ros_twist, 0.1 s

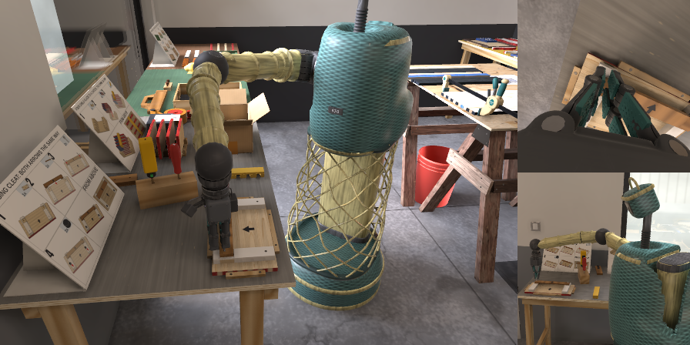R 943 10 79, 0 0 -100, -66 -75 0, 8. Base. Camera 1473 478 695, -72 -47 -51, -55 83 0

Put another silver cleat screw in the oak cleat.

twist: {linear: {x: 0.003, y: 0.004, z: -0.022}, angular: {x: 0.00, y: 0.00, z: 0.00}}
gripper: {position: 0.000}
cmd_vel: {linear: {x: 0.000, y: 0.000}, angular: {z: 0.00}}
